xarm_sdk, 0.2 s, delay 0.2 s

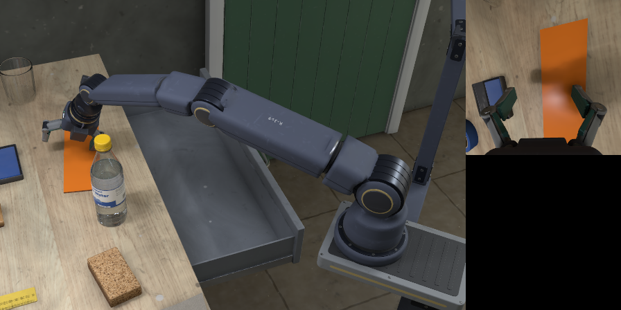R 818 -67 908, 48 -9 -87, -77 -52 -37, 96. Camera 42 860 1931, 28 -69 -67, -92 -40 3
arm.set_servo_cartesian([818.3, -67.4, 907.6, -157.0, -18.7, -64.0])
arm.set_gripper_position(848)

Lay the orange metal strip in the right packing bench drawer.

arm.set_servo_cartesian([792.2, -85.1, 907.1, -156.9, -18.7, -64.0])
arm.set_gripper_position(850)
